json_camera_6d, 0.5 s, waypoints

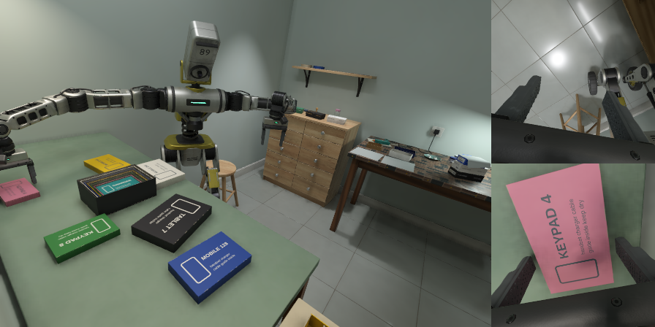R -811 76 821, -11 90 41, -57 28 -77, 102. L 126 -100 1133, -11 90 41, -99 -8 -10, 79. Base. Camera 526, 11 -90 -41
{"right": {"position": [-0.811, 0.076, 0.821], "rotation": [0.815, 0.318, -0.485, -0.570, 0.283, -0.772], "gripper": 0.102}, "left": {"position": [0.126, -0.100, 1.133], "rotation": [0.053, 0.421, -0.905, -0.992, -0.080, -0.095], "gripper": 0.079}, "base": [0.000, 0.000, 0.000]}

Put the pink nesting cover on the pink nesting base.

{"right": {"position": [-0.811, 0.075, 0.821], "rotation": [0.811, 0.319, -0.491, -0.576, 0.282, -0.768], "gripper": 0.082}, "left": {"position": [0.127, -0.100, 1.133], "rotation": [0.052, 0.424, -0.904, -0.992, -0.081, -0.096], "gripper": 0.079}, "base": [0.000, 0.000, 0.000]}
